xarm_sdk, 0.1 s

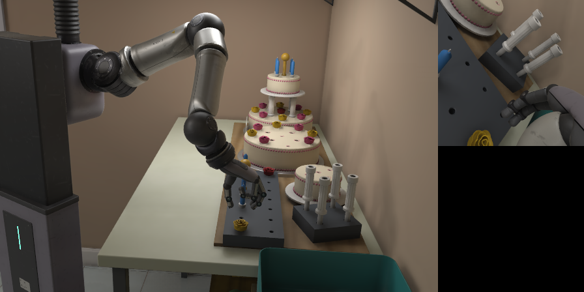R 4 -601 101, 0 0 -100, 61 -79 0, 37, tips 12 15 104, 20 64 105, 5 64 105, -8 34 55. Base. Camera -800 -1043 547, 80 51 -32, 54 -84 3
arm.set_servo_cartesian([3.6, -601.1, 101.1, -179.9, -0.3, 37.4])
arm.set_gripper_position(386)
arm.move_thumb(12.4, 14.7, 104.3)
arm.move_index(19.7, 64.0, 105.3)
arm.move_middle(4.9, 63.9, 104.8)
arm.move_ring(-8.5, 33.6, 55.4)
base.move(0.0, 0.0, 0.0)

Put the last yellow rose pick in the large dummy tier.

arm.set_servo_cartesian([-3.1, -602.2, 90.4, -179.9, 0.0, 37.1])
arm.set_gripper_position(388)
arm.move_thumb(12.6, 15.3, 104.3)
arm.move_index(19.7, 63.9, 105.3)
arm.move_middle(4.9, 64.7, 104.7)
arm.move_ring(-8.5, 33.6, 55.0)
base.move(0.0, 0.1, 0.0)
